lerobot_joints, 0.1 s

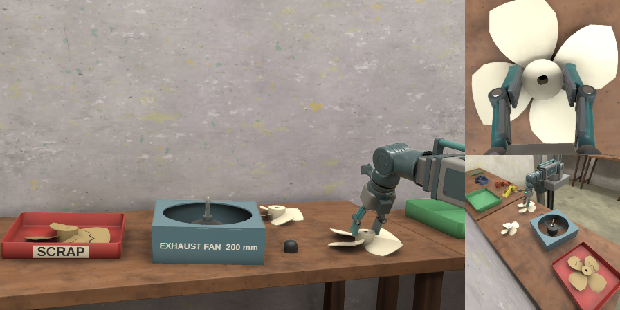R joints 78 93 12 13 -8 -67 -163, 146 -579 42, -3 -47 -88, -100 7 0, 49. Torso joints 565. Base. Camera 1110 935 524, -36 -92 -17, -93 36 4
{"j1.pos": 77.8, "j2.pos": 93.3, "j3.pos": 12.0, "j4.pos": 13.1, "j5.pos": -8.0, "j6.pos": -66.6, "j7.pos": -162.5, "grip.pos": 51, "t1.pos": 565.1, "forward.pos": 0.0, "left.pos": 0.0, "turn_left.pos": 0.0}

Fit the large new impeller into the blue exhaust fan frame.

{"j1.pos": 77.8, "j2.pos": 93.9, "j3.pos": 12.1, "j4.pos": 13.2, "j5.pos": -8.0, "j6.pos": -67.2, "j7.pos": -162.6, "grip.pos": 41, "t1.pos": 565.2, "forward.pos": -0.1, "left.pos": 0.0, "turn_left.pos": 0.0}
